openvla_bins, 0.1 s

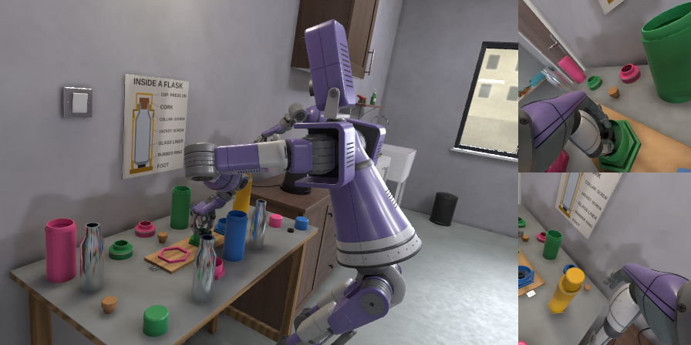R 38 -88 1489, -12 96 24, -96 -18 21, 96, tips 15 -11 123, 24 105 124, 6 106 125, -10 40 66. L -203 206 1184, -13 96 25, 87 -1 50, 18, tips 13 -28 124, 23 -61 125, 6 -61 124, -10 -43 56. Base. Camera 571, 13 -96 -24

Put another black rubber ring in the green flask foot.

128 128 128 128 128 128 255 128 128 128 128 128 128 128 128 128 128 128 128 128 128 128 128 128 128 11 127 132 129 128 126 128 128 127 129 128 128 128 128 128 128
